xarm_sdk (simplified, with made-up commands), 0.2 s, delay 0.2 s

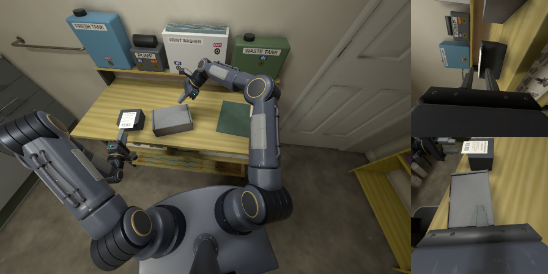R 632 3 144, -2 67 -74, 100 3 0, 0. L 524 322 76, 99 -12 -1, -1 0 -100, 26. Base. Camera 42 -14 673, 53 -11 -84, -21 -98 0
right.set_servo_cartesian([632.3, 3.5, 144.2, 179.8, -42.2, 92.0])
right.set_gripper_position(0)
left.set_servo_cartesian([523.9, 322.1, 76.0, -90.4, -0.1, -97.0])
left.set_gripper_position(203)
base.move(0.0, 0.0, 0.0)

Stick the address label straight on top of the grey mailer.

right.set_servo_cartesian([632.2, 3.6, 144.1, 179.9, -42.2, 92.0])
left.set_servo_cartesian([535.3, 320.1, 76.5, -90.4, -0.1, -97.0])
base.move(0.1, -0.2, 0.0)
